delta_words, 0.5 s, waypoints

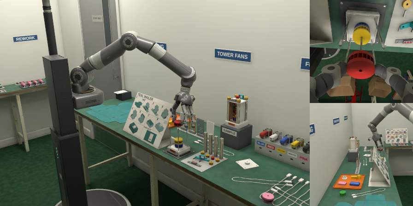R 114 673 1732, -24 95 -20, 64 0 -77, 43, tips 0 -36 176, 30 95 176, 0 31 178, -30 95 176. Base. Camera 881, -1 31 95, 100 4 0

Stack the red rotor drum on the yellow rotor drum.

R down 55 close 15t500510498i500500500m500484496r500500500 B500500500
